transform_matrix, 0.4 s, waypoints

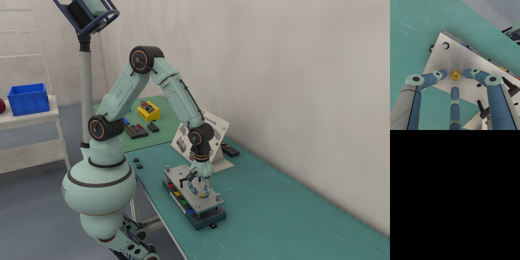R 245 -385 117, 0 -1 -100, 1 100 -1, 37, tips 0 -26 147, 23 13 146, -24 14 146. Base. Camera -199 -1156 765, 44 81 -39, 88 -48 -2
matrix: -1.000 0.009 0.005 0.245 0.009 1.000 -0.008 -0.385 -0.005 -0.008 -1.000 0.117; gripper: 0.037; thumb: 0.000 -0.026 0.147; index: 0.023 0.013 0.146; middle: -0.024 0.014 0.146
base: 0.000 0.000 0.000

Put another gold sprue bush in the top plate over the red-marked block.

matrix: -0.987 0.159 0.008 0.338 0.159 0.987 -0.010 -0.294 -0.009 -0.009 -1.000 0.207; gripper: 0.036; index: 0.022 0.013 0.147; middle: -0.023 0.013 0.146
